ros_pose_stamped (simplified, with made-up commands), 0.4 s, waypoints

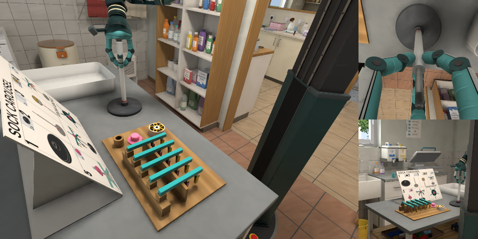R 619 -18 200, 0 0 -100, 30 -96 0, 13, tips 0 -14 152, 13 8 152, -13 8 152. Base. Camera 378 701 449, -1 -83 -56, -99 -5 9
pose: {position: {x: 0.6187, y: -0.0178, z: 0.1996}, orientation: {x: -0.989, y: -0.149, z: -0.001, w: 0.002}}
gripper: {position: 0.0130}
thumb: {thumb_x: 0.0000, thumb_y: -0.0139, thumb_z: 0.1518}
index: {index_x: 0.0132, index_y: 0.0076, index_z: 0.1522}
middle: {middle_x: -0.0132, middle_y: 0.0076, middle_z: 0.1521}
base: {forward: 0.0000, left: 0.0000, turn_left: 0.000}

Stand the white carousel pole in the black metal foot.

pose: {position: {x: 0.6206, y: -0.0176, z: 0.1995}, orientation: {x: -1.000, y: -0.006, z: 0.003, w: 0.001}}
gripper: {position: 0.0000}
thumb: {thumb_x: 0.0000, thumb_y: -0.0019, thumb_z: 0.1458}
index: {index_x: -0.0038, index_y: -0.0004, index_z: 0.1432}
middle: {middle_x: 0.0038, middle_y: -0.0014, middle_z: 0.1421}
base: {forward: -0.0001, left: 0.0000, turn_left: 0.000}
